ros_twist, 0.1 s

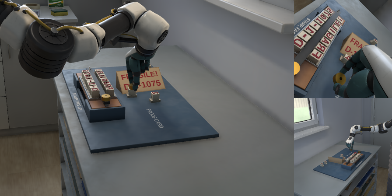R 428 -441 103, 1 -1 -100, 64 77 0, 10, tips 15 30 124, 15 65 125, 7 45 63, -10 42 57, -22 41 52. Base. Camera -491 -1035 548, 79 46 -41, 53 -85 5

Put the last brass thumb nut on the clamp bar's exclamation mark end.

twist: {linear: {x: 0.001, y: 0.000, z: 0.057}, angular: {x: 0.00, y: 0.00, z: 0.00}}
gripper: {position: 0.000}
thumb: {thumb_x: 0.000, thumb_y: 0.000, thumb_z: 0.000}
index: {index_x: 0.000, index_y: 0.000, index_z: 0.000}
middle: {middle_x: 0.000, middle_y: 0.003, middle_z: -0.009}
ring: {ring_x: 0.000, ring_y: 0.000, ring_z: 0.000}
little: {little_x: -0.004, little_y: 0.010, little_z: -0.008}
cmd_vel: {linear: {x: 0.000, y: 0.000}, angular: {z: 0.00}}
